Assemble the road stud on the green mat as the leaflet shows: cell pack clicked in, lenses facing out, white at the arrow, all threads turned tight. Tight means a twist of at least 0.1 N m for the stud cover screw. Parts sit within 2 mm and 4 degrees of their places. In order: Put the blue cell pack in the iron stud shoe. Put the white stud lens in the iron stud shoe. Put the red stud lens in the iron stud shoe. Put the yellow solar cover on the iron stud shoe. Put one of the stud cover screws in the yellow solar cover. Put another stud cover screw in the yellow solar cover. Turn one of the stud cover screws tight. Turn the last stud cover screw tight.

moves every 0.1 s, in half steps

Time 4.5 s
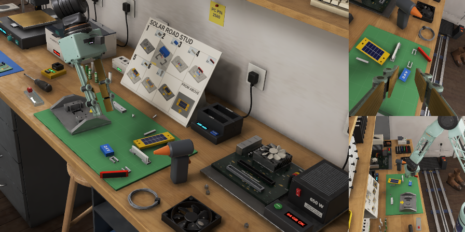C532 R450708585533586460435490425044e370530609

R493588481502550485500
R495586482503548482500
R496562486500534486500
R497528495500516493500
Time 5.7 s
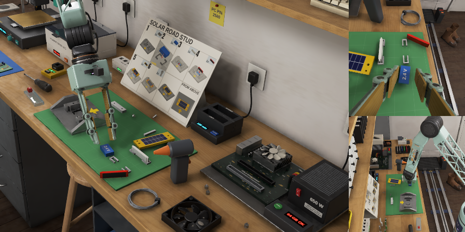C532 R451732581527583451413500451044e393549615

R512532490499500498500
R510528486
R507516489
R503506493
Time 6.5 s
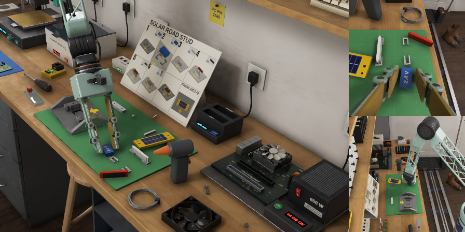C532 R453738578528583451413500451044e398554614

R500500500500500500460
R500500500500500500465
hold
hold
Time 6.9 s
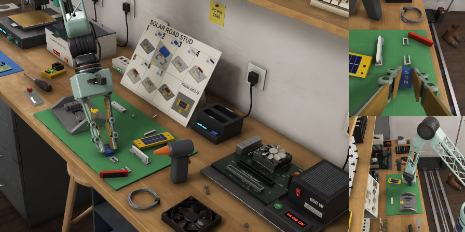C532 R453738578527583451413500451028e398554614

hold
hold
R496484505502500499500
R491454513501500497500
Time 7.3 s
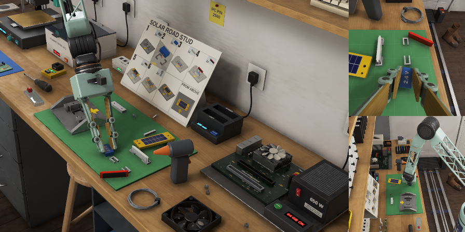C532 R453737578528583451413500451028e397553614

R479430534501502494500
R466422559501502494500
R455438583
R443462597500498500500
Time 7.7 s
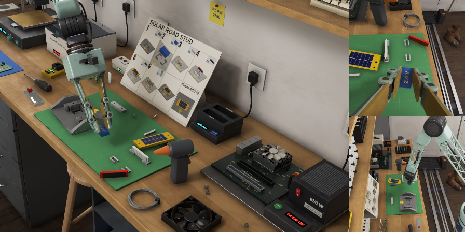C532 R447722589531582452413505451028e383542620

R439484607499496503500
R437492610500494504500
R437494610500494504500
R436498609502494506500
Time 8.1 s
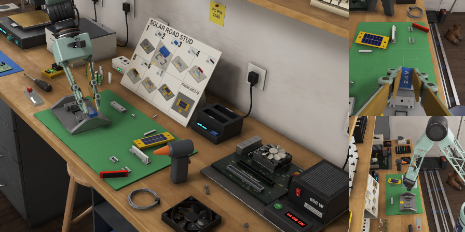C532 R434719611533582453415504448028e373538636

R439512607502494506500
R444530599500494507500
R459550573500496507500
R477562538
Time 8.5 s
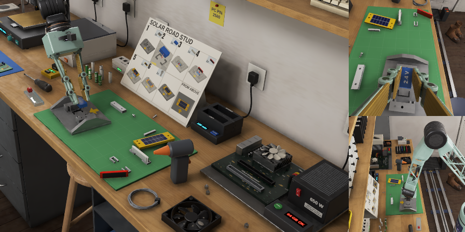C532 R423724630533581452417501444028e368542652

R493554511
R499530503
hold
R498498501501498502500
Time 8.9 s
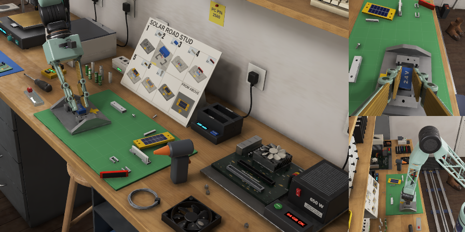C532 R422731632532583453417501444028e373546656

R500500500
hold
hold
R500508500
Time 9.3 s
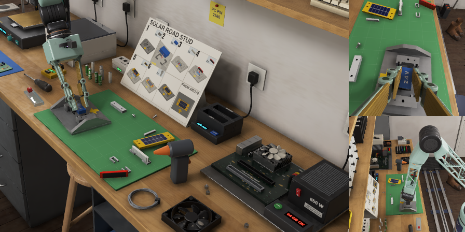C532 R422731632531583453417500444028e373546655

R500516500
R503518501
R500512500
R500508500502500499500
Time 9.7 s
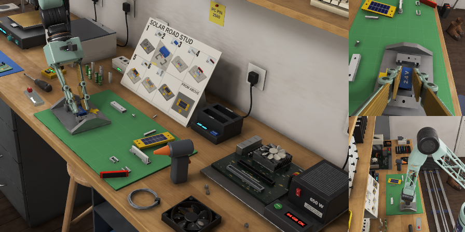C532 R423734632531583453417500444028e375549657

R500508500
R500508500
R500508500
R500510500
